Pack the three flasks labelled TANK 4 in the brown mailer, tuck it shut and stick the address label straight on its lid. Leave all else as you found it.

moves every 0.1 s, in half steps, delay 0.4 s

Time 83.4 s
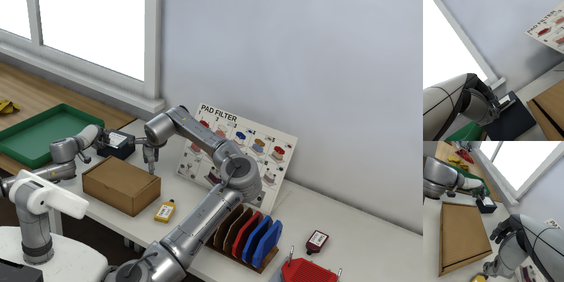C531 R465736600500600500479500598050t513518634i525584635m506584635r489584631e534684515 L414757665531573561466568435000t517456633i525443634m507443636r488446631e321758567

L510402485504494498500t500488495e512450520
L519412458504496498500t500488495e506454515
L529430429t500488496
L535452412502504500500t500488496i499508497
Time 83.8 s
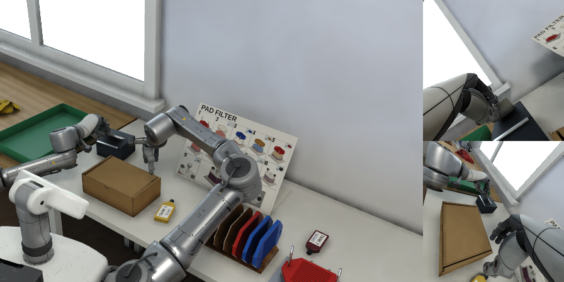C531 R465736600500600500479500598050t513518634i525584635m506584635r489584631e534684515 L415742666531572562468569435000t518455633i525443634m506444636r488449630e322750570

L540470404500508500500t499488495
L542484402500508500500t499488495
L542494400500508500500t499488495e508500503
L542504400498508500500t499488495
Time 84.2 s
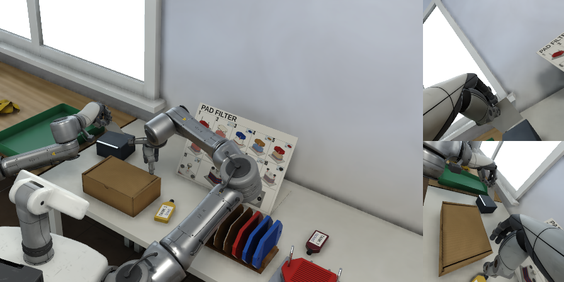C531 R465736600500600500479500598050t513518634i525584635m506584635r489584631e534684515 L421726651531570564469571437000t518455633i524443635m506444635r488449630e322743571

L542512400498508500500t499488495
L542520404498508502500t499488496
L536520416500506502500t499488496
L528516435500506500500t499488496i499507497e520516504
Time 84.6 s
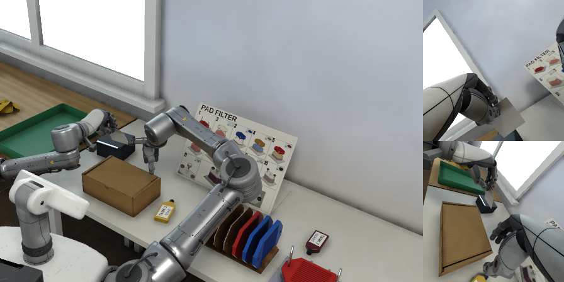C531 R465736600500600500479500598050t513518634i525584635m506584635r489584631e534684515 L430725630535570562466571439000t518456633i524443635m506444635r488449630e323743572

L519512456t498488495e514508504
L509506477t498488495
L503500490t498488495
Lt498488496
